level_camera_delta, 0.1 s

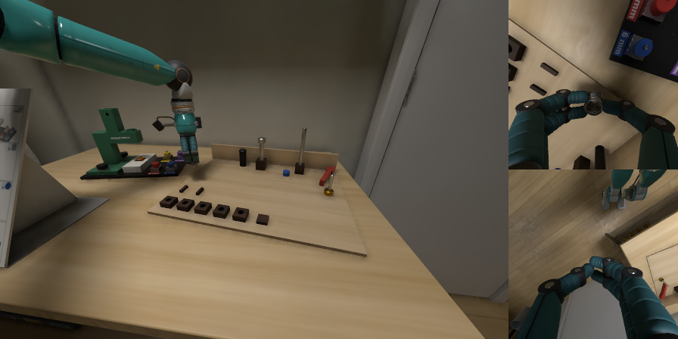R 352 -68 -76, 0 100 0, -80 -1 60, 0, tips 0 -7 145, 12 3 146, -12 3 146. L -193 211 489, 2 100 -4, -33 4 94, 16, tips 0 19 129, 12 -14 130, -12 -14 131. Base. Head 37 26. Camera 268, 0 44 90, 100 0 0

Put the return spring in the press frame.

R500500500t500501500i500499499m500499499 L454471516499487500486t500496498i500505498m500505498 B500500500
